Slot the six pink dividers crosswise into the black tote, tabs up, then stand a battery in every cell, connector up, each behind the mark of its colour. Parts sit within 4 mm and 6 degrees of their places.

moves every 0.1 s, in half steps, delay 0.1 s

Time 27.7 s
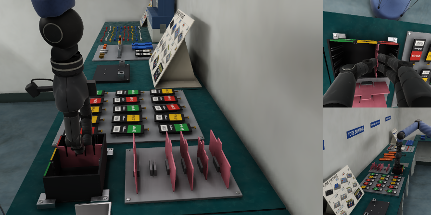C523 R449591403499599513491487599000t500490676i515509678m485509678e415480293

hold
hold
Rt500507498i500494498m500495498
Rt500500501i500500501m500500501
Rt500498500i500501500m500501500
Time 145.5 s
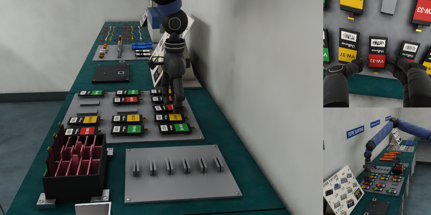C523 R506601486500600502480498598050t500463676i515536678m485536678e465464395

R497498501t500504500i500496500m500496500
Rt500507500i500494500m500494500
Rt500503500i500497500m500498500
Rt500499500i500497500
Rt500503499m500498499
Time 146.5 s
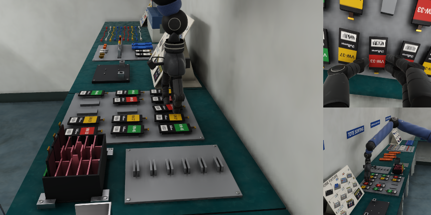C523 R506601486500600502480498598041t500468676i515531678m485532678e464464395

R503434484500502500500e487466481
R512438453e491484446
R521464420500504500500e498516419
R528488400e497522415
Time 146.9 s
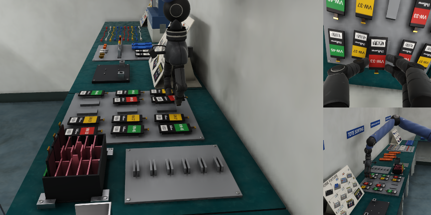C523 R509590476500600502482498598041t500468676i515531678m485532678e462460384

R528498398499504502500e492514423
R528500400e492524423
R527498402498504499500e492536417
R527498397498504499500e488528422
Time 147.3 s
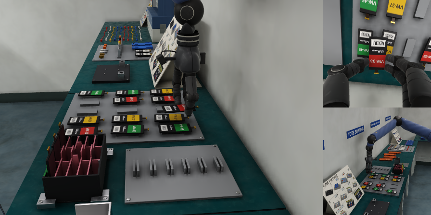C523 R515590454500600502484498599041t500468676i515531678m485531678e460465366

R527500397498504499500e485516432
R528498400498504499500e483510439
R528498400498504499500e481508443
R528498398500504500500e481510445
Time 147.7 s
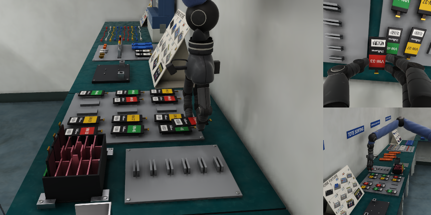C523 R520591435500600502487498599041t500468676i515531678m485531678e456466354

R528498398500504500500e480510447
R528498400498504499500e481510451
R525504403498504499500
R520524422e493546458
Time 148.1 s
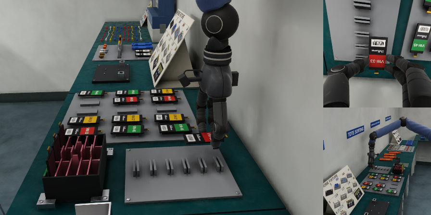C523 R527591411500600502490498599041t500468676i515531678m485531678e450468339

R514544448498502499500e503558472
R506538477
R500516494t500507499i500494499m500494499
Rt500502500i500498500m500498500
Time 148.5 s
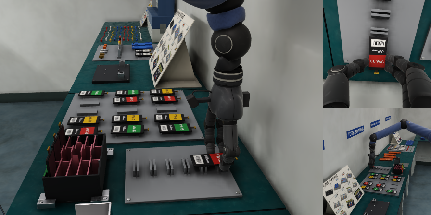C523 R529599403500600502491498600041t500468676i515531678m485531678e450475335

R495496502t500499500i500501500m500501500
Rt500498500i500502500m500502500
Rt500497500i500503500m500503500
hold
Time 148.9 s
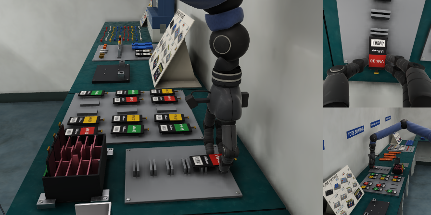C523 R529599403500600502491498600046t500465676i515533678m485534678e450475335

Ri500503500
Rm500501500
R499496502500502500500t500499500m500501500
R510498501500514500500
R523500501500526500500
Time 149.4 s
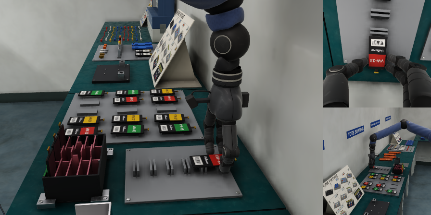C523 R529599403500600502492498600050t500463676i515536678m485535678e450475335

R528502499500530500500
R526500498500528500500
R515498501500518500500
R503496503500508500500
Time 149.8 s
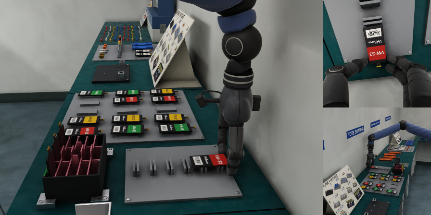C523 R535600403500600502513498599050t500463676i515536678m485535678e452478338

hold
R497496501
hold
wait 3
R497496501500498500500
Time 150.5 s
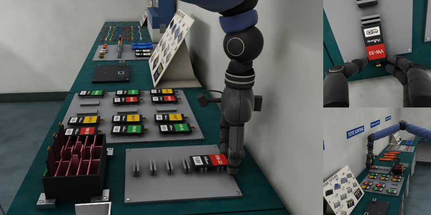C523 R535600403500600502514498599050t500463676i515536678m485535678e453478338

Rt500504500i500495500m500496500
R497498501500498500500t500505500i500494500m500495500
Rt500505500
Rt500504500i500495500m500496500
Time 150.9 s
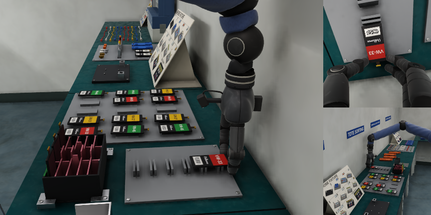C523 R535600403500600502513498599043t500467676i515532678m485532678e453478338

Rt500502499i500497499m500499500
Rt500505498i500495498m500498499
R496492501
R489474501t500505499i500494499m500497499
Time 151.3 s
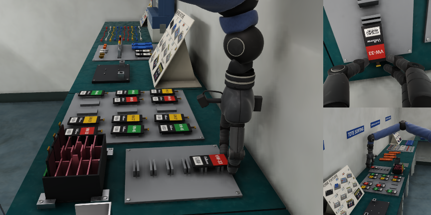C523 R535600403500600502513498599039t500468676i515531678m485529677e453478338

R481452500m500498500e489478490
R465434499e480470478
R446428496e472470465
R432434494500500500500e466474457
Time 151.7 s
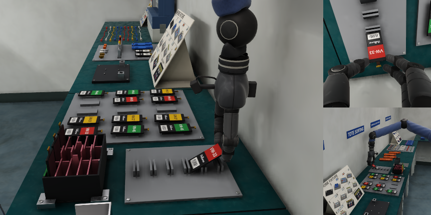C523 R529588403500600502513498599038t500469676i515532678m485527677e448472332

R426448494
R429468493
R438480496
R448480497
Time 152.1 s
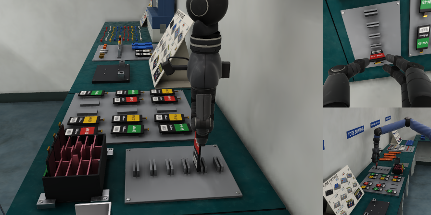C523 R514581401501600502513498599037t500469676i515531678m485527677e440469323

R456468498
R451444502e477478480
R439428507499502502500e471466480
R415438513e465456480
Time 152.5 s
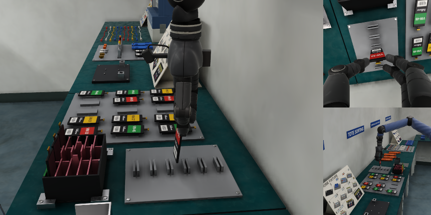C523 R506573401501600502513498599037t500469676i515531678m485527677e436467319

R395464517499504502500e463468473
R385478516e465488467
R385482516501504503500e468502464
R384482518501504503500e471504467
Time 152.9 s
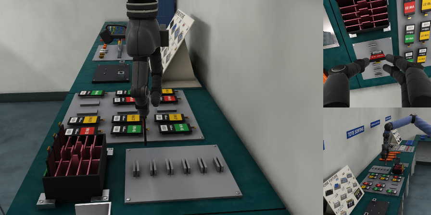C523 R484565404501600502515498599037t500469676i515531678m485527677e428460313

R382484517501504504500e474504470
R380490516e477504475
R384492518e478500478
R395494517e475480487
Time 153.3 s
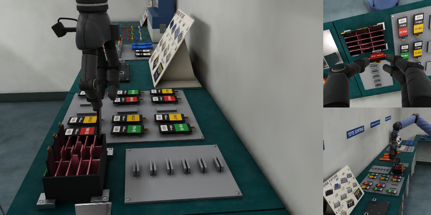C523 R457563408501600502518498598037t500469676i515530678m485527677e421459306

R413496515e477474492
R446496509e485488493
R480498504
hold
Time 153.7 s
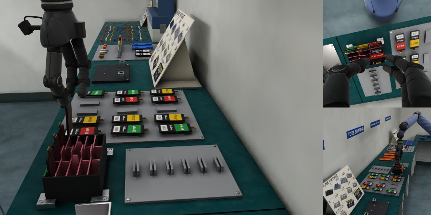C523 R445563410501600502518498598036t500470676i515530678m485527677e418455306

Rt500504499i500494498m500499500
hold
hold
R497496503i500495499
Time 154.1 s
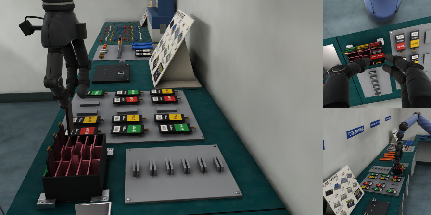C523 R445563409500600502518498598035t500470676i515529678m485526677e418455306

R497496503
hold
hold
hold
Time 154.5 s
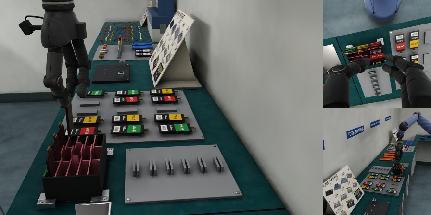C523 R445563410500600502518498598035t500470676i515529678m485526677e418455306

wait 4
R497498501
hold
hold
hold
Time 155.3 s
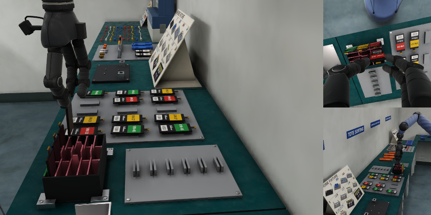C523 R445563410500600502518498598035t500470676i515529678m485526677e418455306

R496522501499502496500
R492546499499504491500
R492560499501504492500
R494558500e510530495
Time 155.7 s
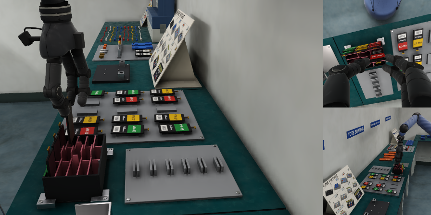C523 R445571409504600502520497598035t500470676i515530678m485526677e421459306

R496548501
R496536501
R496524501
R497512501
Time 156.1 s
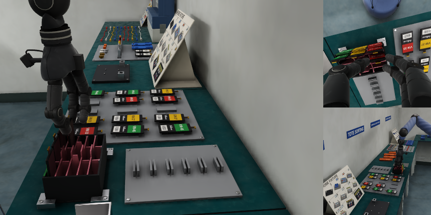C523 R444580409504600502520497598036t500469676i515531678m485526677e423463306

R497508501
R497508501
R497508501
R497506501
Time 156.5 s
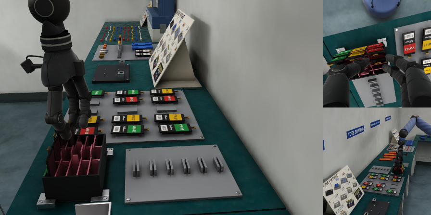C523 R444582409504600502520497598037t500469676i515531678m485526677e424464306

R497502501
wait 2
Rt500502500i500496499
Rt500501500i500499500
Rt500498500i500501500m500502500
Rt500497500i500503500m500503500
Rt500496500i500504500m500505500
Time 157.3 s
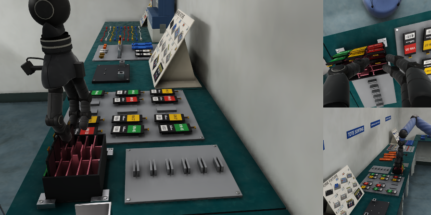C523 R444583409504600502520497598039t500468676i515533679m485527677e424465306

hold
Ri500501500m500505501
Rm500504501
R497496501
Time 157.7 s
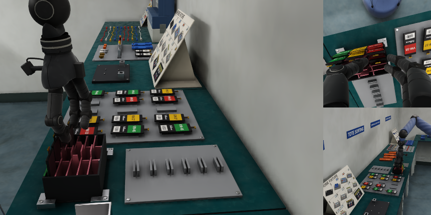C523 R444583409504600502520497598047t500464676i515536679m485533678e424465306

R497490501t500499500m500502500
R497480501
R497468501
R497456503e484482492
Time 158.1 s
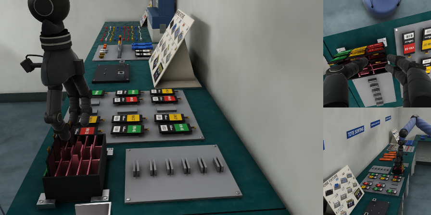C523 R444581409504600502520497598049t500464676i515536679m485534678e423464306

R499448504
R502450520t500499500i500500499m500502500
R510460546499496504500
R516470565498492506500m500501500
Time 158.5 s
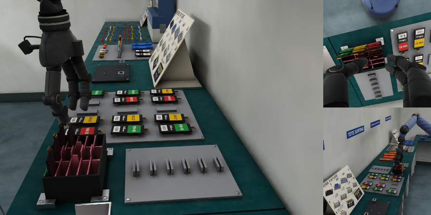C523 R445571412504600502519497598050t500463676i515535678m485535678e421459306

R517480569500492506500i500501500e536468561
R509488549501494504500
R500492523
hold
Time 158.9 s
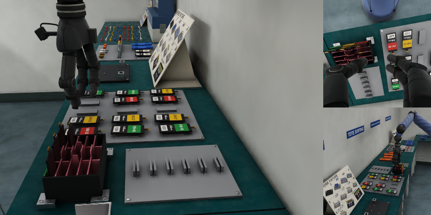C523 R448568423500600502515498599051t500463676i515536678m485536678e429451319

hold
hold
hold
hold
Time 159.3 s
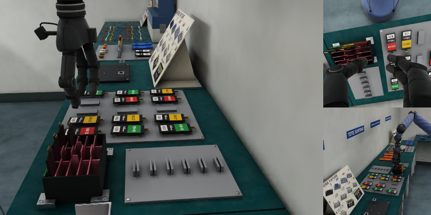C523 R448568423500600502515498599051t500463676i515536678m485536678e429451319

hold
hold
R493514540500494500500
R488534578500488500500
R487552601498484499500e572500605
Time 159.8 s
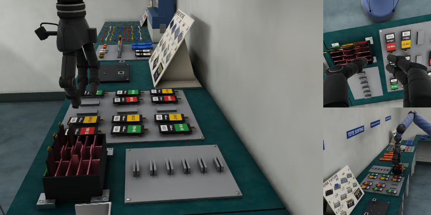C523 R447570428500600502512498599051t500463676i515536678m485536678e436451328

R487558601500484500500e567506607
R484560598500484500500e565516607
R483560593503484499500e560526603
R485556588503486499500e552530596
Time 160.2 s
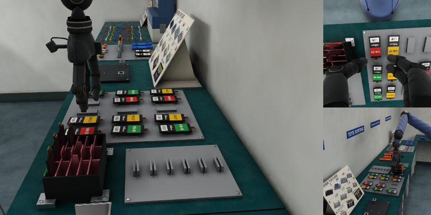C523 R445583449499600501500499600051t500463676i515536678m485536678e450452353

R486546578503488499500e542530582
R492526548e523522544
hold
hold
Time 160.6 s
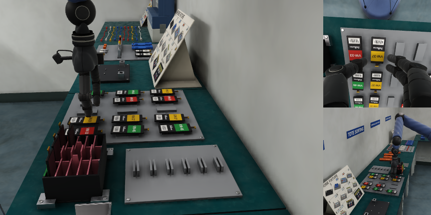C523 R443591462500600501493499600051t500463676i515536678m485536678e456455366

hold
hold
hold
hold
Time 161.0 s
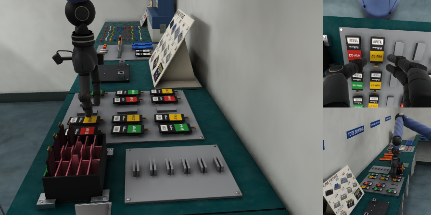C523 R443591462500600502493498600051t500463676i515536678m485536678e456456365

R497498501
hold
hold
R497516501
R496534501
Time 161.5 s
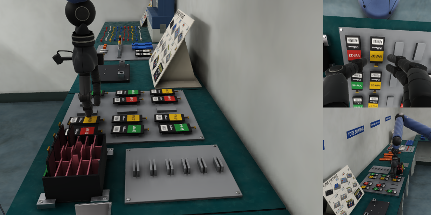C523 R443592462500600502493498600051t500463676i515536678m485536678e457456365

R496542501
R498538499
R497524501
R497510501e503510503
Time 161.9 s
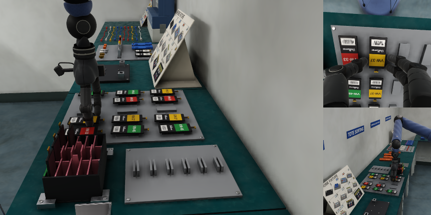C523 R443600462500600502493498600051t500463676i515536678m485536678e459462367

hold
R497498501
hold
Rt500508500i500492500m500492500
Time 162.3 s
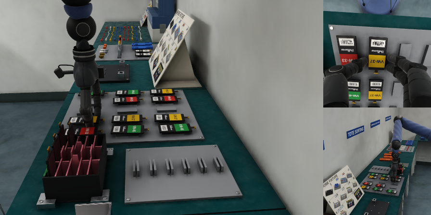C523 R443601462500600502493498600051t500463676i515536678m485536678e459462367

Rt500501500i500499500m500499500
Rt500505499i500496499m500496499
Rt500507498i500495499m500495499
Rt500510498i500493499m500493499
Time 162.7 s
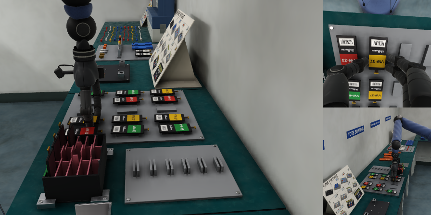C523 R443601462500600502493498600044t500466676i515533678m485533678e459462367

Ri500493499m500493499
R503478499t500509498i500493498m500492498
R508442494i500492498
R528432480e471460454
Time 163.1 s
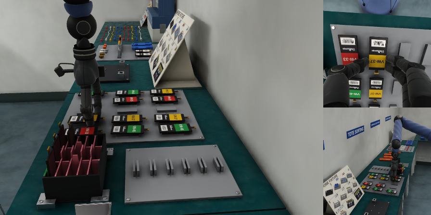C523 R444598461500600502493498600041t500468676i515532678m485532678e459462366

R560454459500498500500e471478437
R584480444e474500428
R593494437
R593498439498500499500
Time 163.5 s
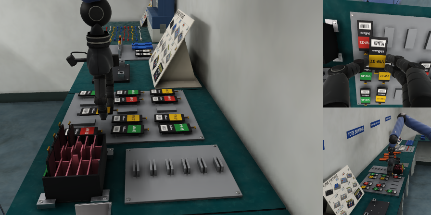C523 R460590450499600503492497600041t500468676i515532678m485531678e452457351

R593500439
R590498440e485512457
R591498438e488528454
R593498439499498497500e494544456
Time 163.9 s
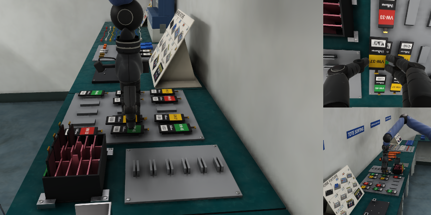C523 R477590439499600502492498600041t500468676i515532678m485531678e449459343

R593500437
R593500439
R590498440
R590498440e500508494
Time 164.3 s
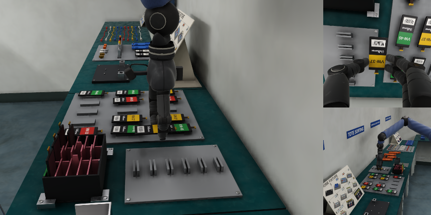C523 R497591425499600502491497600041t500468676i515532678m485531678e447466335

R593498439e502504501
R593498439e506508506
R591500438e509512510
R579512447499498497500e514526509
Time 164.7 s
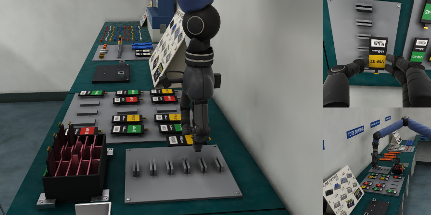C523 R517591411499600502491497600041t500468676i515532678m485531677e447467334

R560536459e520554505
R536542476e516552501
R513526492e510532501
R501506503t500505499i500496499m500496499e505512504
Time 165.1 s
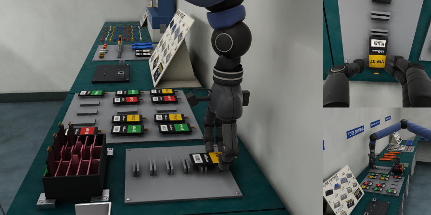C523 R529599403499600502490498600041t500468676i515532678m485531677e450475335

Rt500501500i500499500m500499500
Rt500499500i500502500m500502500
Rt500497500i500503500m500503500
Ri500503500
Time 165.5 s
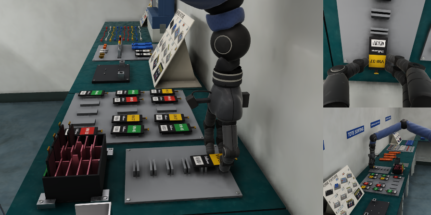C523 R529599403500600502490498600045t500466676i515533678m485533678e450475335

hold
Rt500499500m500501500
Rt500499500m500501500
R504496501500508500500t500499500i500501500
R515498501500520500500t500499500
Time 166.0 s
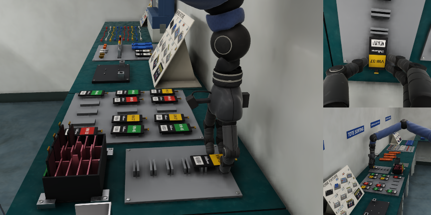C523 R529599403500600502491498600049t500464676i515535678m485535678e450475335

R525502500500528500500
R530502500500530500500m500501500
R523500501500524500500
R508498503500512500500
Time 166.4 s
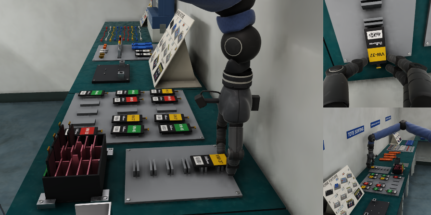C523 R535600403500600502512498599050t500463676i515536678m485536678e453478338

R499496502
hold
hold
hold
hold
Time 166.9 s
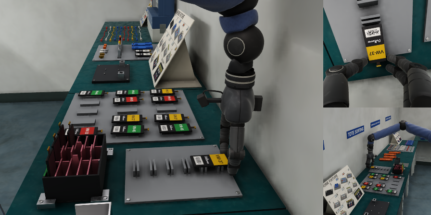C523 R536600403500600502514498599050t500463676i515536678m485536678e453478338

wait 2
Rt500504500i500497500m500497500
Rt500505500i500496500m500496500
Ri500496500
Rt500504500i500496500m500496500
Ri500496500m500496500
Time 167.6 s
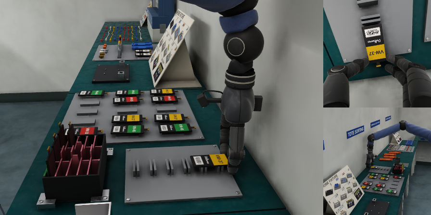C523 R536600403500600502513498599043t500467676i515533678m485533678e453478338

Rt500501500i500499500m500500501
Rt500504499i500497499m500499500
Rt500505498m500499499
R497494501t500506498i500495499m500497499
